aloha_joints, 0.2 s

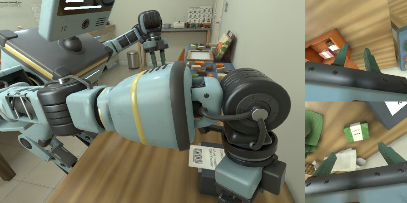R joints 138 19 -100 23 93 -89 34, 742 -364 121, 18 -11 -98, 50 86 0, 106. L joints 150 57 -86 123 108 -90 30, 443 216 170, 20 -16 -97, 62 79 0, 40. Torso joints 285. Base. Camera 642 -556 438, -26 82 -51, 96 28 -5
[2.618, 1.002, -1.508, 2.143, 1.884, -1.571, 0.521, 0.36, 2.408, 0.333, -1.752, 0.406, 1.632, -1.553, 0.585, 0.97, 0.285, 0.000, 0.000, 0.000]

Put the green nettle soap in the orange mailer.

[2.618, 1.001, -1.508, 2.142, 1.884, -1.571, 0.521, 0.36, 2.377, 0.378, -1.745, 0.502, 1.617, -1.516, 0.641, 0.97, 0.285, 0.000, 0.000, 0.000]
